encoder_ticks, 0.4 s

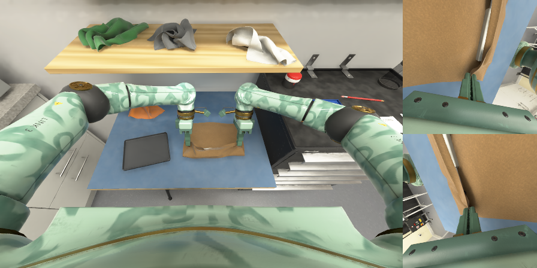R joints 70 28 -87 77 131 -117 -3, 413 -170 851, -49 0 -87, 87 0 -49, 2. L joints 81 11 -107 67 139 -100 -7, 413 59 851, -49 0 -87, -87 1 49, 2. Torso joints 360. Base. Head 0 58. Camera 127 0 1382, 53 0 -85, 0 -100 0
2844,2370,1055,2920,3534,720,2017,2,2970,2169,832,2808,3631,916,1968,2,360,0,0,2048,2047,2708

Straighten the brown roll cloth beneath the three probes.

2842,2363,1054,2902,3539,715,2009,0,2963,2164,835,2787,3640,908,1957,0,360,0,0,2048,2047,2708
